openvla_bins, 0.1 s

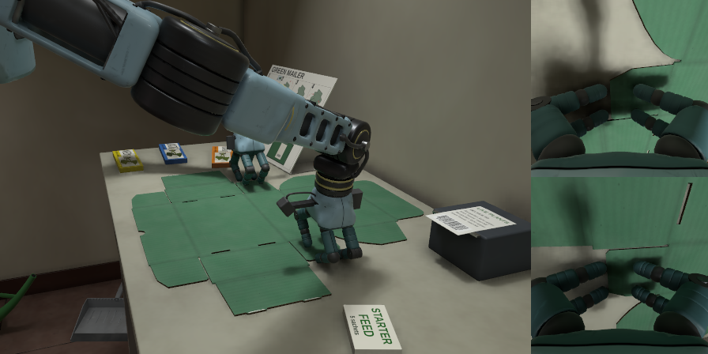R 96 135 815, -7 88 48, -36 -47 81, 29, tips 19 -22 108, 19 23 109, -19 23 109, -19 -22 108. L -36 22 1137, 6 98 18, 36 15 -92, 28, tips 19 23 109, 19 -21 108, -19 -21 107, -19 23 109. Base. Camera 391, 1 -94 -33

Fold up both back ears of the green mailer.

127 127 129 128 128 128 70 128 128 128 128 128 128 128 128 128 128 128 128 128 128 127 128 128 128 71 128 128 128 128 128 128 128 128 128 128 128 128 128 128 128
